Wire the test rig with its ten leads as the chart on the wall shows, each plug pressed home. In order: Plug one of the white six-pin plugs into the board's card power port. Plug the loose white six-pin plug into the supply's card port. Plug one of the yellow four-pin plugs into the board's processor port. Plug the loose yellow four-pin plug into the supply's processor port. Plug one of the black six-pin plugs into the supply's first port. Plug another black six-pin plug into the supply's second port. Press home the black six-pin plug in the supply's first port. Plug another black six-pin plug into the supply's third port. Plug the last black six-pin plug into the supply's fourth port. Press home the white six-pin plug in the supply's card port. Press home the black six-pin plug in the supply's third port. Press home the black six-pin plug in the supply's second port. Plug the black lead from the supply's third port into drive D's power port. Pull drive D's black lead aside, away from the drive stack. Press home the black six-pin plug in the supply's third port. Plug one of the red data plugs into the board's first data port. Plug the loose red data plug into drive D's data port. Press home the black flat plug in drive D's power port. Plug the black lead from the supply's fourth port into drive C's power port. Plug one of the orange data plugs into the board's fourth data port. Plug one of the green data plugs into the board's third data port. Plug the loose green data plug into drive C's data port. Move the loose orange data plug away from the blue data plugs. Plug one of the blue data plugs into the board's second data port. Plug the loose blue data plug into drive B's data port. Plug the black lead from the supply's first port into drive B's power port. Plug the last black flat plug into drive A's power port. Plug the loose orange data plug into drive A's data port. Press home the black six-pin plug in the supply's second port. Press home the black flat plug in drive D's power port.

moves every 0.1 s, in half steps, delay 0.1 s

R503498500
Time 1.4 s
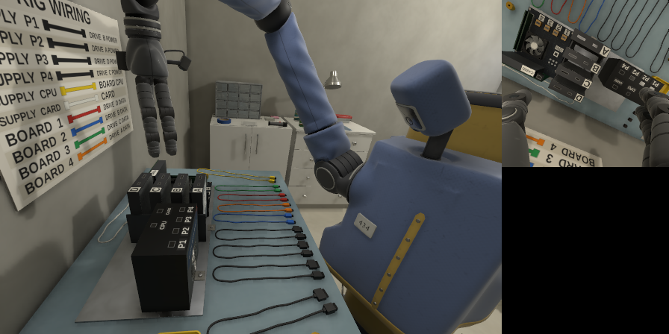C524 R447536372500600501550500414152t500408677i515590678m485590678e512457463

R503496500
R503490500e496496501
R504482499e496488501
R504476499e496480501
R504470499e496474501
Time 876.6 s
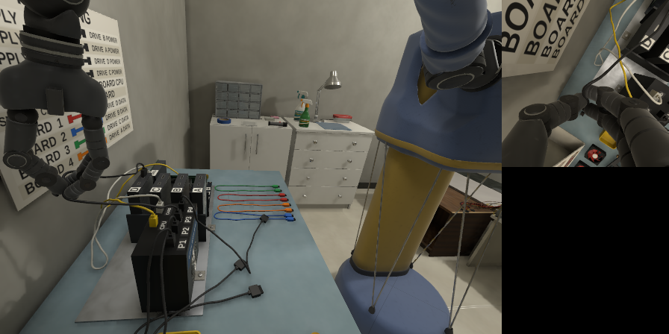C524 R427546333483599498582515555000t500492677i515504678m485509678e551434360

R487526507
R484534510
R483534508499500501500
R486532508
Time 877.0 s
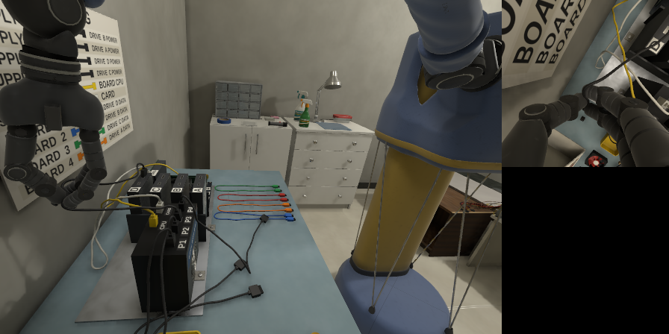C524 R424552334483599499582515555000t500492677i515504678m485509679e548438361

R487528510
R491516506m500492497
hold
hold
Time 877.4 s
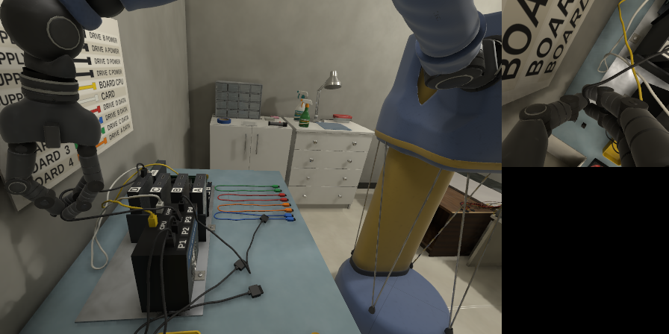C524 R421558335483599498582515555000t500493677i515504678m485510679e544443363

hold
Ri500495498
R503496503500500500500t500501498i500500499m500497498
Rt500492500i500510500m500505499
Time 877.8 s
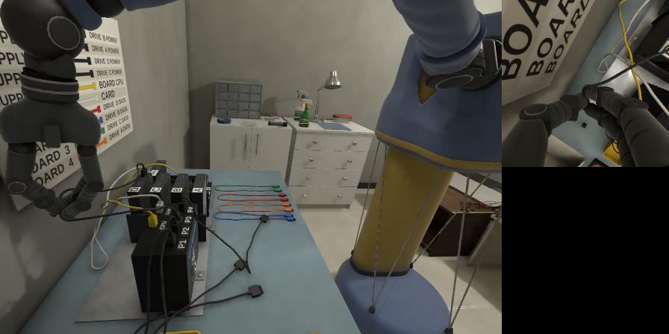C524 R421558335483599498582515555000t500492677i515504678m485510679e544443363

Rt500486500i500516500m500510499
Rt500486501i500515501m500510500
Rt500492500m500508500
Ri500503500
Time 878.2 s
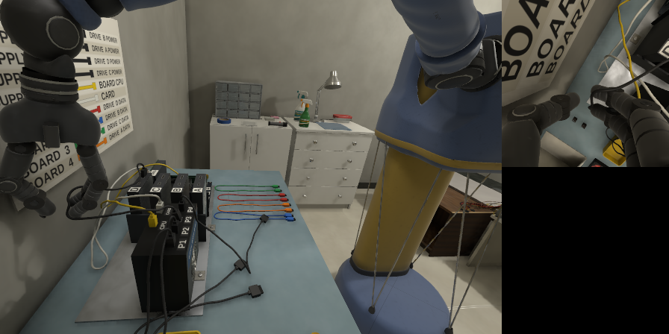C524 R421558335483599498582515555018t500479677i515519678m485520678e544443363

hold
hold
hold
Rm500499499
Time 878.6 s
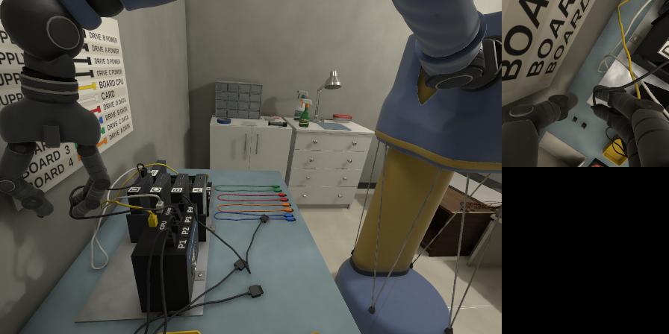C524 R421558335483599498582515555022t500478676i515520678m485523678e544443363

Rm500498499
hold
R506484503m500498500
R507472502m500498500
R508464503m500497500
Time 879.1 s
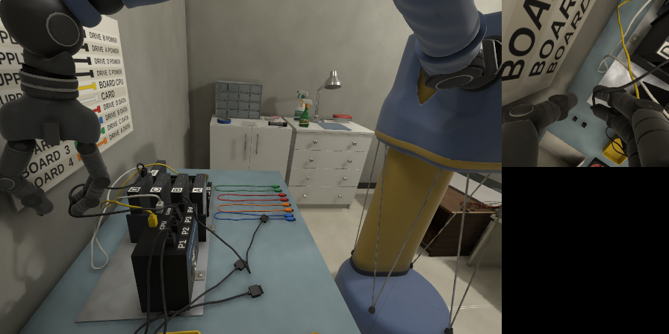C524 R421556335483599498582515555021t500478676i515520678m485522678e545442363

R511460506
R514450509
R517438512
R518432516
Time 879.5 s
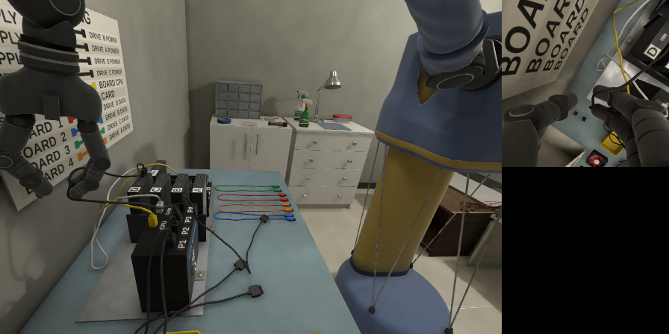C524 R423547336483598498582516555020t500478676i515520678m485520678e547436363

R518434513
R513460510
hold
R501498501
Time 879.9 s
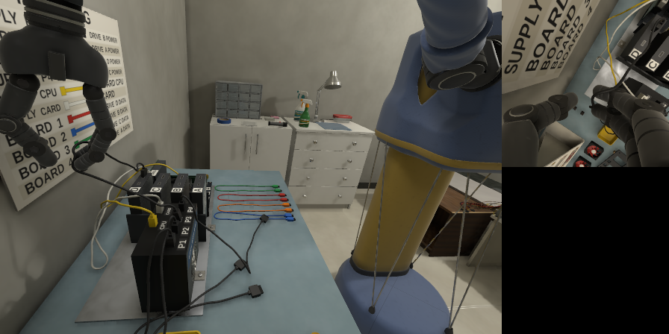C524 R426536338483598498582516555020t500478676i515520678m485520678e551428363

Rm500500501
hold
hold
R506492503
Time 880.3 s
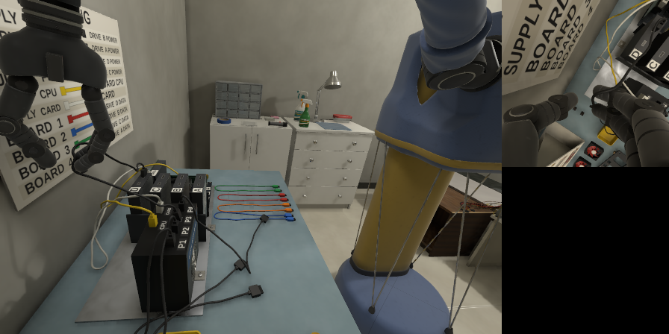C524 R425537338483599498582515555021t500478676i515520678m485521679e551428363

R506492503m500499499
R506494503
Rm500499499
hold
hold
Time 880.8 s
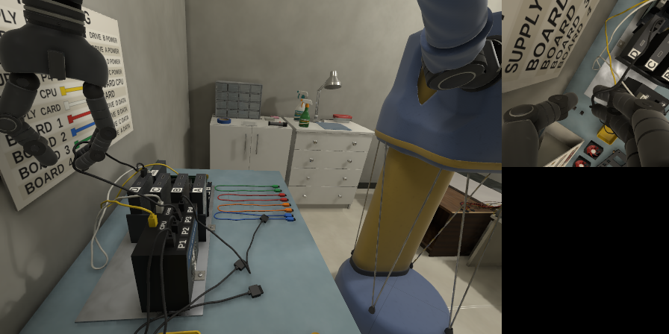C524 R426536338483599498582515555020t500478676i515520678m485521678e552428363

R507508507t500492500i500509500m500508499
R511522509t500483500i500517500m500519499
R514526511t500480500i500521500m500524499
R515524513m500515500
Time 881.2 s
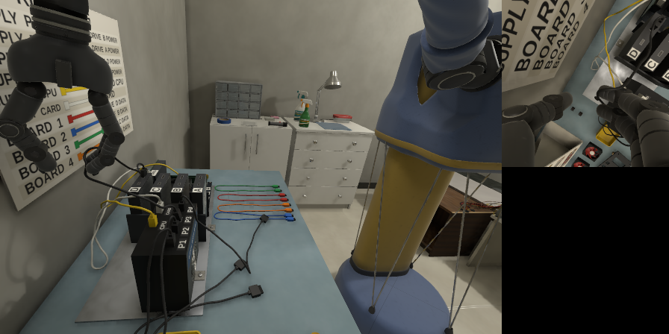C524 R427539339483599498582515555044t500466677i515532678m485532677e552428362

R518518519m500506501
R520512523
R522506526
R522504526
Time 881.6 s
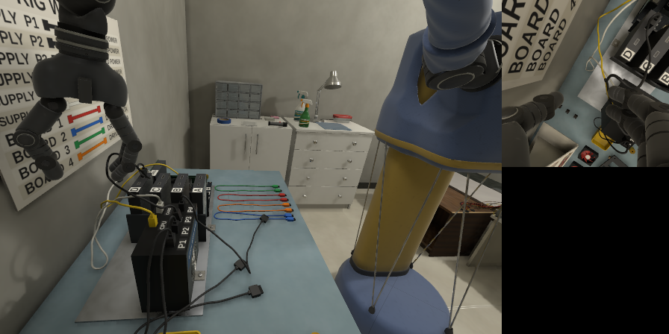C524 R430544343483598498582515555064t500456676i515543678m485543678e555429358

R521504527
R519504529
R514502517
hold
